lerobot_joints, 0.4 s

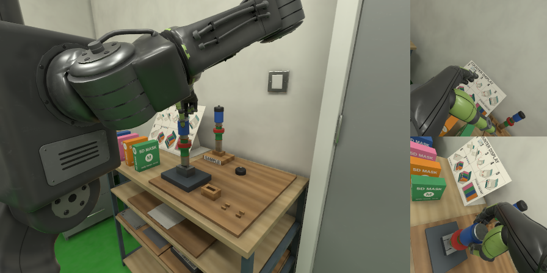R joints 121 37 -118 119 -108 52 -112, 463 -79 1053, 1 0 -100, 92 39 1, 37, tips 14 20 124, 24 72 125, 6 72 125, -10 40 65, -21 39 59. L joints 10 47 34 135 69 -71 85, 429 299 1220, 53 -81 -25, -84 -54 -3, 96, tips 15 12 123, 21 -106 124, 4 -106 125, -13 -107 122, -28 -104 102. Torso joints 444. Base. Camera -175 -440 1213, 88 38 -29, 39 -92 -1
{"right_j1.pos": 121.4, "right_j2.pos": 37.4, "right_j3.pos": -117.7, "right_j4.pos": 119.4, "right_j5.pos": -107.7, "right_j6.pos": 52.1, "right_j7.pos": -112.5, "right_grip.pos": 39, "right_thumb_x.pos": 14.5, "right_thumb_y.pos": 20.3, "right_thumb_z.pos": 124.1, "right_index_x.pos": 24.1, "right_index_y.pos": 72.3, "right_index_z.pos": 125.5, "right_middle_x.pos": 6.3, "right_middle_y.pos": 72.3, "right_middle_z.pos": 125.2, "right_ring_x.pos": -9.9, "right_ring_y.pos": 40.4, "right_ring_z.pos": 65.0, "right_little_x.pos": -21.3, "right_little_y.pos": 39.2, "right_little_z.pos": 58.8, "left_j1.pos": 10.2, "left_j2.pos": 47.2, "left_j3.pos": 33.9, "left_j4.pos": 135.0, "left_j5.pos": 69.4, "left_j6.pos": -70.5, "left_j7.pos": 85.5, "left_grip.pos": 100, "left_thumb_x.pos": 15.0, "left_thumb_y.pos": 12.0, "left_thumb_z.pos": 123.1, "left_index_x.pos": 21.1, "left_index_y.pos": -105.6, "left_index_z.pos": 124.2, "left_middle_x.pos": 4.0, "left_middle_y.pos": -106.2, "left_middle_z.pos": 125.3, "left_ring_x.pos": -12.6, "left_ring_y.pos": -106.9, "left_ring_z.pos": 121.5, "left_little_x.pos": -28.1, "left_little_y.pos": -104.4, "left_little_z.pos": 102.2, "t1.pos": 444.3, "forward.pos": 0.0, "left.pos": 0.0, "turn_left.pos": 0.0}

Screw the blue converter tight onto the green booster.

{"right_j1.pos": 120.4, "right_j2.pos": 22.0, "right_j3.pos": -114.5, "right_j4.pos": 114.8, "right_j5.pos": -104.0, "right_j6.pos": 82.5, "right_j7.pos": -63.3, "right_grip.pos": 22, "right_thumb_x.pos": 17.3, "right_thumb_y.pos": 42.9, "right_thumb_z.pos": 118.4, "right_index_x.pos": 22.2, "right_index_y.pos": 59.8, "right_index_z.pos": 122.6, "right_middle_x.pos": 5.4, "right_middle_y.pos": 60.0, "right_middle_z.pos": 121.5, "right_ring_x.pos": -9.9, "right_ring_y.pos": 40.4, "right_ring_z.pos": 60.8, "right_little_x.pos": -20.4, "right_little_y.pos": 39.1, "right_little_z.pos": 54.9, "left_j1.pos": 10.3, "left_j2.pos": 47.3, "left_j3.pos": 33.9, "left_j4.pos": 134.9, "left_j5.pos": 69.4, "left_j6.pos": -70.6, "left_j7.pos": 85.6, "left_grip.pos": 100, "left_thumb_x.pos": 15.0, "left_thumb_y.pos": 11.9, "left_thumb_z.pos": 123.1, "left_index_x.pos": 21.1, "left_index_y.pos": -105.6, "left_index_z.pos": 124.2, "left_middle_x.pos": 4.0, "left_middle_y.pos": -106.2, "left_middle_z.pos": 125.3, "left_ring_x.pos": -12.6, "left_ring_y.pos": -106.9, "left_ring_z.pos": 121.5, "left_little_x.pos": -28.2, "left_little_y.pos": -104.4, "left_little_z.pos": 102.2, "t1.pos": 443.7, "forward.pos": 0.0, "left.pos": 0.0, "turn_left.pos": 0.0}
